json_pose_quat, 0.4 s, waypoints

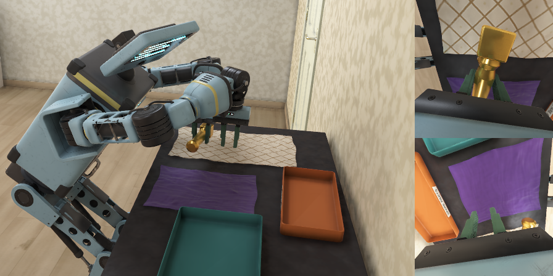R 551 -178 185, -1 1 -100, -100 1 1, 28. L 428 25 99, -1 -1 -100, 99 -15 0, 36. Base. Camera 681 -1639 827, -13 91 -39, 99 16 5
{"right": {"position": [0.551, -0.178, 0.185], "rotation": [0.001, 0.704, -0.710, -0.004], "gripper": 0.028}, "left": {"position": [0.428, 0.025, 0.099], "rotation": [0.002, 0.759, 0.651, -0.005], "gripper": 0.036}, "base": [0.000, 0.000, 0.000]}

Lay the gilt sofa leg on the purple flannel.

{"right": {"position": [0.550, -0.177, 0.186]}, "left": {"position": [0.428, 0.025, 0.100], "gripper": 0.012}, "base": [0.020, -0.065, 0.015]}
